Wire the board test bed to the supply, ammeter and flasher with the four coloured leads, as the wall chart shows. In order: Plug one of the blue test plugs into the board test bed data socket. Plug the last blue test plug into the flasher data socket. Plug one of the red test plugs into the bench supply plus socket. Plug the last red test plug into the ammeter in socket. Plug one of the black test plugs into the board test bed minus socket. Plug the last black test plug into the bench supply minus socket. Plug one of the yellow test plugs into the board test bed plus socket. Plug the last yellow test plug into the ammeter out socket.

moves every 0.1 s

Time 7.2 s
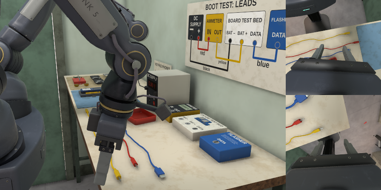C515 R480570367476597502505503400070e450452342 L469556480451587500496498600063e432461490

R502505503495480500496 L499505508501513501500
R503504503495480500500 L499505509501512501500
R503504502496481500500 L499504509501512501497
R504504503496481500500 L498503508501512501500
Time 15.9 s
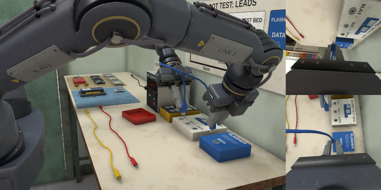C515 R547561409482582555594498535015e490491339 L534560437521573435594502533015e450493505

R512510508510502506500 L529518500488499496500
R507513504505501502500 L517522502495499498500
R502509502 L507514502
L501505502500500499500
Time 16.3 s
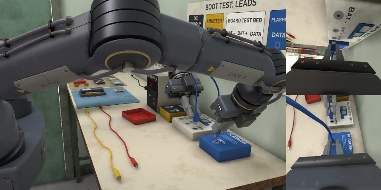C515 R550565411480576561594499533015e494500340 L541567438524567430594502534015e455506506

hold
hold
L499499500
hold
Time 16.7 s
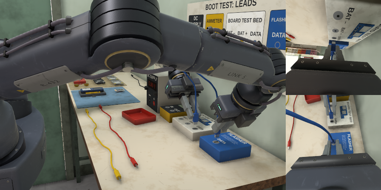C515 R550565411480577561594499533015e494500340 L541567438524567430594501534015e455506506

hold
R498499501
hold
hold
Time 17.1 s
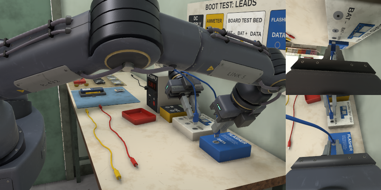C515 R550565411480577561594499533015e494500340 L541567438524567430594501534015e455506506

hold
hold
hold
hold
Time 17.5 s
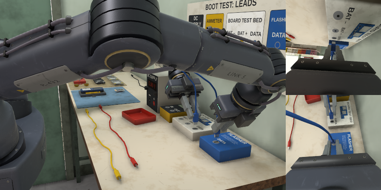C515 R550565411480577561594499533015e494500340 L541567438524567430594501534015e455506506

hold
R499504500 L499504500
R499509500 L499509500500500499500
R499509500 L499509501
R499506501 L499506501
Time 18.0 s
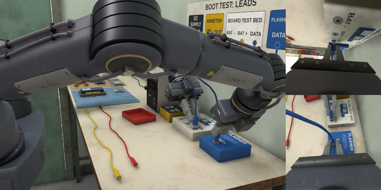C515 R550568411480577561594499533015e495502340 L541570438524567430594501533015e456508506

R498504501 L499505500
R498505500 L499505500
hold
L499503500501500500500
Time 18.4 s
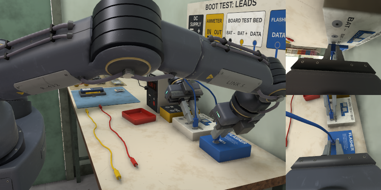C515 R550570411480576561594498533015e495502340 L541571438525566429594500534015e456509506

hold
hold
R499505500 L499506500
R499508500 L499509500
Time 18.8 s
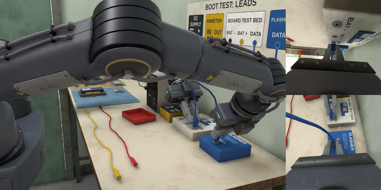C515 R550570411480576561594498533015e495503340 L541571438525566430594500534015e456509506

R499510500 L499511500
R499511500 L499513500
R499511500 L499513500
R499511500 L499511500
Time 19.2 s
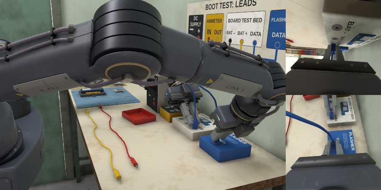C515 R550571411480576562594498533015e496504340 L541572438525566429594500534015e456511506

L499512500
R499510500 L499511500
R499507500 L499508500
R499503500 L499504500
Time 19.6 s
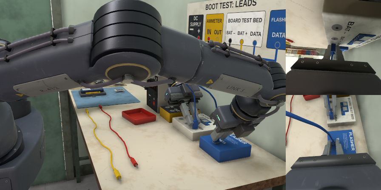C515 R550571411479576562594499533015e496504340 L541572438525566429594500534015e456511506

R499500500 L499501500
R499498500 L499499500
R499497500 L499498500
hold
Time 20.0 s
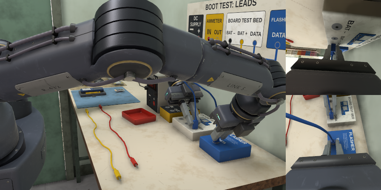C515 R550571411479577561594499533015e495503341 L541572438525567430594500533015e456510506

hold
R499497500500500499512 L499498501500500500512
hold
hold
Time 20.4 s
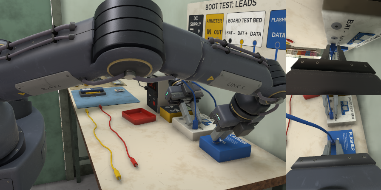C515 R550571411480577560594499533015e495503340 L541572438524567430594500533027e456509506

hold
L498500500
hold
hold
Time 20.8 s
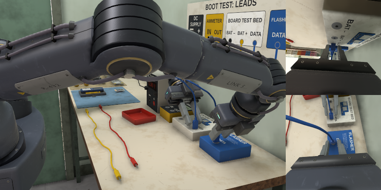C515 R550570411480577561594498533027e495502340 L541572438525567430594500533027e456509506

hold
hold
hold
R499495494 L497491505
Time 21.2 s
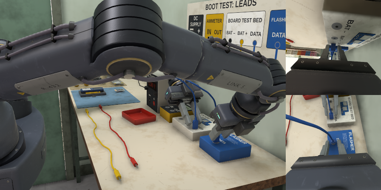C515 R550570411480577561594498533027e495503340 L541572438524567430594501533027e456509506

R501487483 L494476513
R496480472500500500503 L489466517501501500500
R484477467 L483467514504503502500
R474480469 L476477509509505504500
